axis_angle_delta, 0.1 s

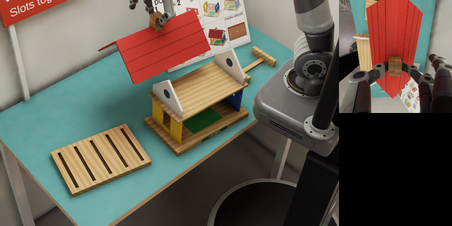R 562 135 411, 7 3 -100, 97 -24 6, 25, tips 0 -27 175, 30 95 176, 0 21 177, -30 95 176. Camera -325 1272 1443, 41 -57 -72, -79 -61 3

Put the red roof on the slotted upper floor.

position: -4.4 -1.2 1.9; rotation: 0.36 0.61 -0.71 0.8; gripper: 1.1; thumb: 0.0 2.6 -1.1; index: 0.0 0.0 0.0; middle: 0.0 -3.7 -2.0; ring: 0.0 0.1 0.0
